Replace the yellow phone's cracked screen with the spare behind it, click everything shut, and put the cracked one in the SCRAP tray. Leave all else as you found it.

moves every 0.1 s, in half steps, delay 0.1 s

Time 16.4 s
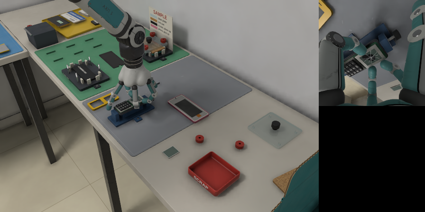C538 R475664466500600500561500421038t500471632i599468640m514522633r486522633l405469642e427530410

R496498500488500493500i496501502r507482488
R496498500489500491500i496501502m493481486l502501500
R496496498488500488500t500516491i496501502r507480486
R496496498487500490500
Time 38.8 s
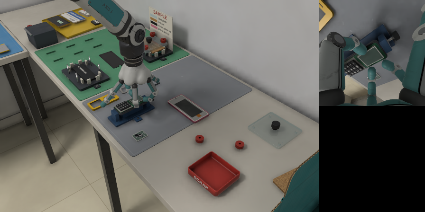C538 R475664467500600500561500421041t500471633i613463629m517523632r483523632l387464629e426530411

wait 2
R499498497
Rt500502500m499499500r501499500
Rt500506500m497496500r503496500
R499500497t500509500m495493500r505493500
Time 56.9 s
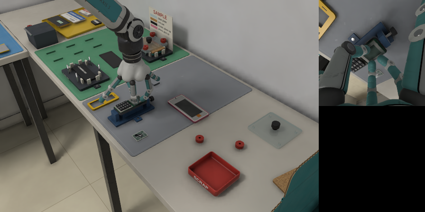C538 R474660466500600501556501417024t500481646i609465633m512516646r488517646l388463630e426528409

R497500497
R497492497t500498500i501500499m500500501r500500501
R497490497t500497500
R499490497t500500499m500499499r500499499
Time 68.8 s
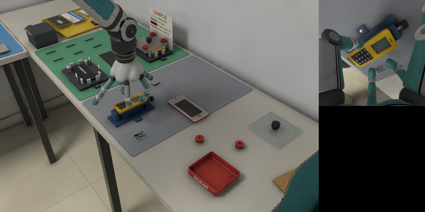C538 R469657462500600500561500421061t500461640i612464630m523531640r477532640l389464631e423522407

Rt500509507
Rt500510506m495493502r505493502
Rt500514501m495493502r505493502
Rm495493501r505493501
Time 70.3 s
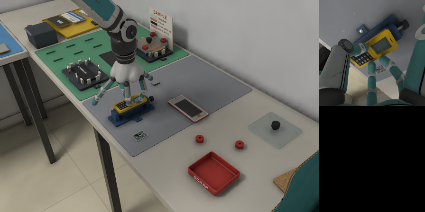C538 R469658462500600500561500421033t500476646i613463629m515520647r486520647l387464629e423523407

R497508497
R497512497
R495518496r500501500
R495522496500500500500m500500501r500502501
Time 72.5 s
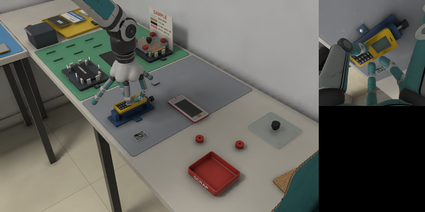C538 R469657462500600500561500421031t500476643i613463629m514519640r486519640l387464629e423522407

R505488478r498503496
R514492454t500499497m501502499
R521496431
R529498414t500499500
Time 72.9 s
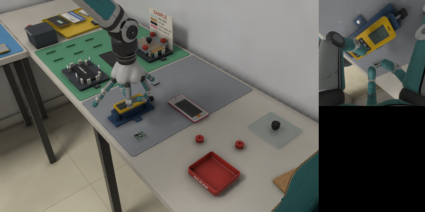C538 R471656455500600500561500421040t500472632i613463629m517523633r483523632l387464629e423520404

R530500406
R527512414
R520528430
R512544457
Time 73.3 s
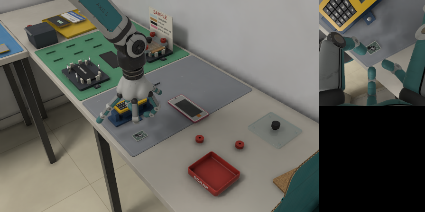C538 R478658437500600501561501421041t500471633i613463629m517523633r483523632l387464629e427516396

R504552480
R501542492
R499526497
R499512497
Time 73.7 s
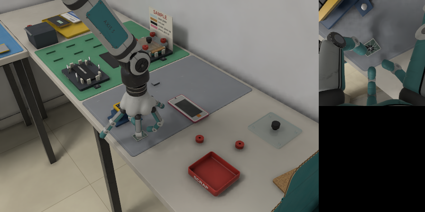C538 R479667433500600500561500421041t500471633i613463629m517523633r483523632l387464629e432521396

R498504499
R498500499
hold
hold
R496512498
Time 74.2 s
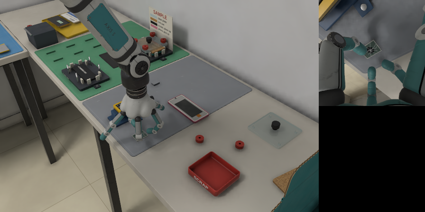C538 R479669433500600500561500421041t500471633i613463629m517523633r483523632l387464629e433522397

R496524500
R496526500
R498518499
R498512499
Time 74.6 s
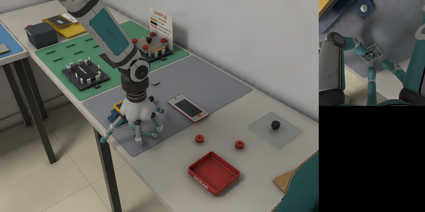C538 R478673434500600500561500421041t500471633i613463629m517523633r483523632l387464629e434525398

R499506497
hold
R499498497
hold
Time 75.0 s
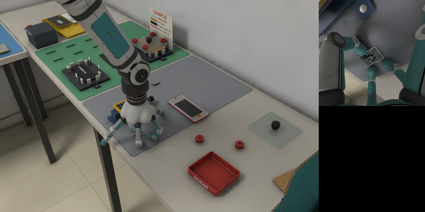C538 R478675434500600500561500421041t500471633i613463629m517523633r483523632l387464629e435527399

hold
Rt500504500m498497500r502498500
R498500499t500508500m496494500r504495500
Rt500510500m494492500r506492500
Rt500501499m499499499r501499500
Rt500502497i497501503m499497496r501497497l503501503
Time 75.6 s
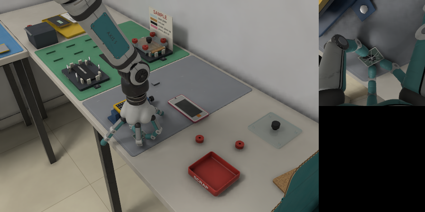C538 R478675434500600500561500421033t500476634i613463629m514521635r486521634l387464629e435527399

Rt500504495i494502505m499495495r501495495l506502505
R499498497i494502505
Rt500506497i494502505l506502505
Ri494502505r501496498l506502505
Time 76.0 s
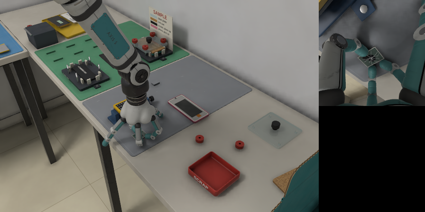C538 R478676434500600500561500421033t500475633i607465634m514520632r487520632l392465633e435527399

R499496497i494502505l506502505
R499490497i494502505m499495498r501495498l506502504
R499482497i494502504l507502504
R499474497i494502504l507502504
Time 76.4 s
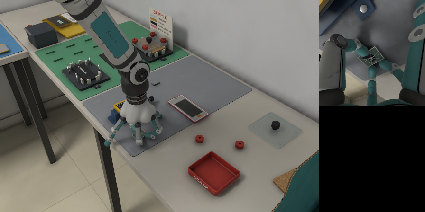C538 R478674434500600500561500421033t500475633i602467638m514520632r487520632l399468639e435526399

R499470497r500495498l507502504
R498480499i495502503l507502504
R498492499
Ri496501502m500495499l505501502
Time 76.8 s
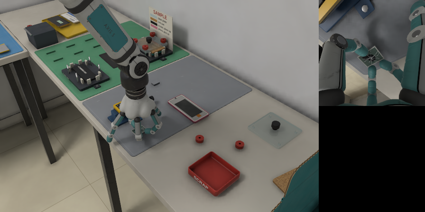C538 R478670434500600500561500421033t500475633i597468641m514520632r486520632l406470643e433523397

R499498497
Ri497501501
hold
R499494497t500507496i497501501
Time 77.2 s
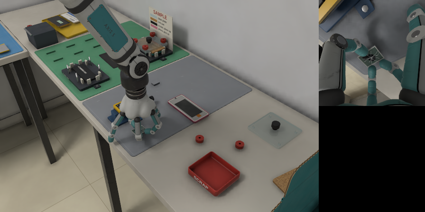C538 R478670434500600500561500421033t500475633i592470644m514520633r486520632l411471645e433523397

R499480497
R499462497
R502436496
R508416492i499500501m501495497r499495497
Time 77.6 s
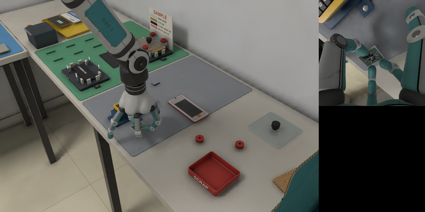C538 R478664434500600500561500421033t500475633i590471644m514520633r486520632l411471645e432520396

R525418478
R545434463500498500500
R565460450
R576482441
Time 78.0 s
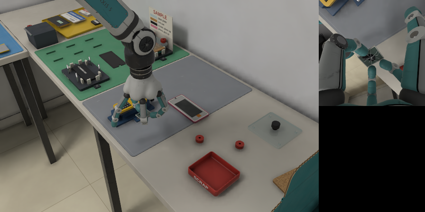C538 R484650429500600501562500421033t500475634i590471645m514520632r486520632l411471645e428512389

R580496437
R580498437498498499500t500507495m502495499r499495499
R580498437
R580498437
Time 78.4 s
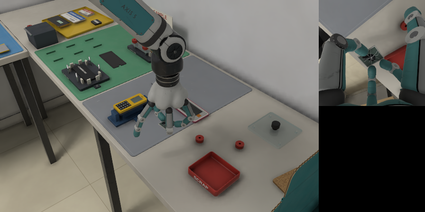C538 R504648415500600500562500422033t500475634i589471645m514519633r486520632l411471645e435515382

R580498437501498498500
R580498437
R580500437
R577508440
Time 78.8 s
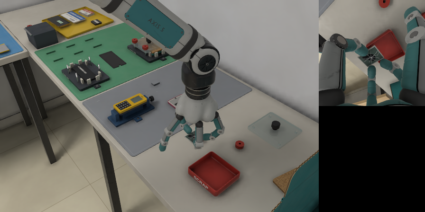C538 R521648402500600500563500423034t500475633i589471645m515519633r485520632l411471645e444521376

R561530450
R545550463498498499500
R524560480
R508558492
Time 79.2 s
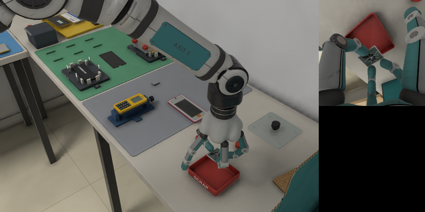C538 R534656392500600500564500423034t500475633i589471645m515519633r485520632l411471645e452533372

R499542497501500498500
R496524498
R498512499
R498506499
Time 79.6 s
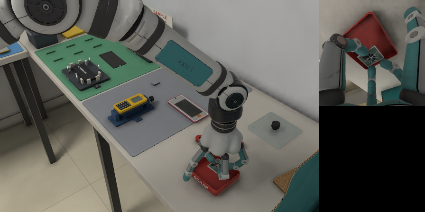C538 R534665392500600500564500423034t500475633i589471645m515519633r485520632l411471645e455539372

hold
hold
hold
R496508500
R491520500
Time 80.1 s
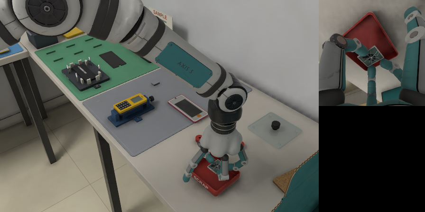C538 R534665392500600500564500423034t500475633i589471645m515519633r485520632l411471645e455540372

R491522500
R493514501
R496506500
R496504498
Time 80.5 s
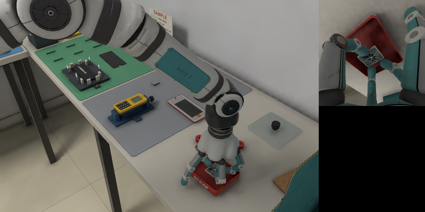C538 R533670392500600500564500423034t500475633i589471645m515519633r485520632l411471645e456542372

hold
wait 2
R498496499t500504497m500498499r499497499
R498492499t500501500m500499500r500499500
R498478499t500499500m500501500r500501500
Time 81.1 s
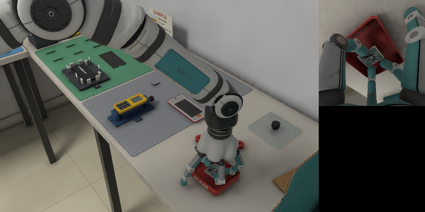C538 R533670393500600500564500423034t500475633i589471645m515520633r485520632l411471645e456542373

R499462497m501501500r499501500
R499438497t500498500r499502500
R499418497t500496500i510497495m502504500r497504500l490497495
R498408499t500493500i513496492m504506500r496506501l484495491
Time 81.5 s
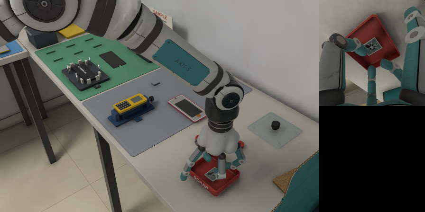C538 R533662393500600500564500423036t500474633i589471645m515520633r485521633l411471645e454537372

R496414498t500491504i513496492m505508504r494508505l486496492
R499432497t500490508i511497492m506509508r494509509l487496491
R499454497t500491510i511496491m506509511r495507510l490497492
R499478497t500494508i509497492m505507509r496506509l492497493
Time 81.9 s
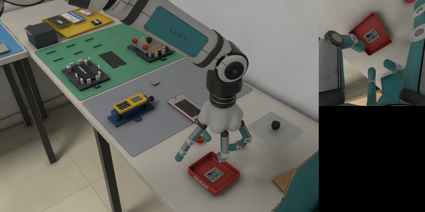C538 R533645393501600500564500423054t500464637i603467637m520528637r479528637l396466636e449527371

Rt500497504r498504505
Rr499502502l497499498
hold
Ri501500499
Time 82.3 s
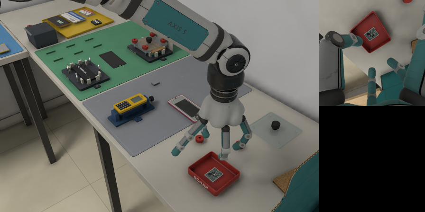C538 R533642393500600500564500423069t500458645i612464630m525535646r475535646l388463630e448526371

Rt500499501
hold
Rt500499500
hold
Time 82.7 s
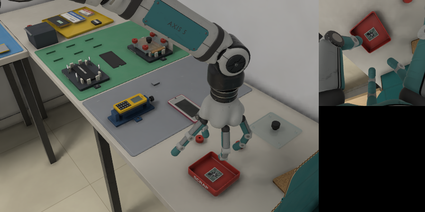C538 R533642393500600500564500423070t500457646i612464629m525535646r475535646l387463629e448526371

hold
hold
hold
hold
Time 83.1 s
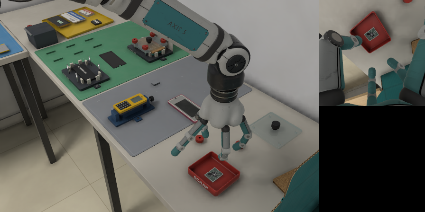C538 R533642393500600500564500423070t500457645i612464629m525535646r475535646l387463629e448526371

done
